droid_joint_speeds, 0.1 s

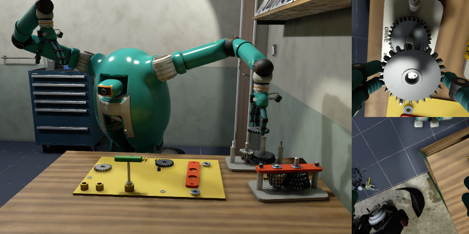R joints 107 72 -46 115 126 -115 -11, 315 -198 402, 0 0 -100, 0 100 0, 126, tips 0 -75 146, 12 74 147, -12 74 147. L joints 89 138 -107 91 -69 74 -4, 129 702 165, 0 -1 -100, 87 50 -1, 74, tips 0 48 145, 12 -42 146, -12 -42 147. Torso joints 480. Base. Camera 1348 933 507, -87 -42 -24, -44 90 1

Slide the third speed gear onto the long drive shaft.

[-0.03, 0.00, -0.01, 0.00, -0.02, 0.01, -0.02, 0.00, 0.000, 0.000, 0.000, 0.000, 0.000, 0.000, 0.000, 0.000, 0.000, 0.09, -0.09, -0.34, -0.25, 0.05, -0.16, -0.19, 0.54, 0.000, 0.000, 0.000, 0.000, 0.000, 0.000, 0.000, 0.000, 0.000, 0.005, 0.000, 0.000, 0.00]
